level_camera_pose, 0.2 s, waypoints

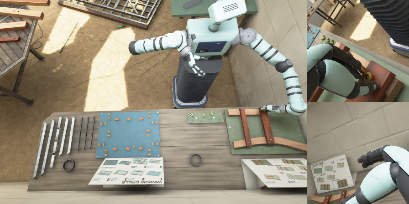R 238 800 505, 91 35 -22, -24 1 -97, 81, tips 13 -10 103, 18 89 104, 3 90 105. L 745 1201 375, -1 100 -1, 95 1 -30, 20, tips 21 -22 105, 18 -55 106, 5 -54 105. Base. Camera 2136, -5 93 36, 100 5 0
R560700376591535478476501403081t500500500i500500500m500500500 L686800344499600499595501470020t500500500i500500500m500500500 B500500500

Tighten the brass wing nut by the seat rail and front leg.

L686800344500600500593500465006t485495498i502506498
